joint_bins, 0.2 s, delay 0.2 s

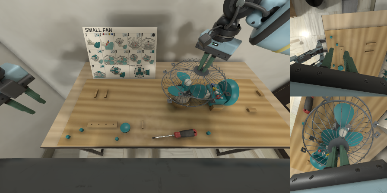R joints 124 43 -79 96 -86 102 98, 538 -232 239, 2 0 -100, 70 72 1, 9. L joints 116 78 -68 130 101 -103 -54, 370 353 225, 0 0 -100, 96 -29 0, 29. Torso joints 362. Base. Head 0 55. Camera 202 0 513, 58 0 -82, 0 -100 0

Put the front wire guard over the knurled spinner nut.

128 125 128 128 128 128 131 0 128 128 128 128 128 128 128 68 128 128 128 128 128 128
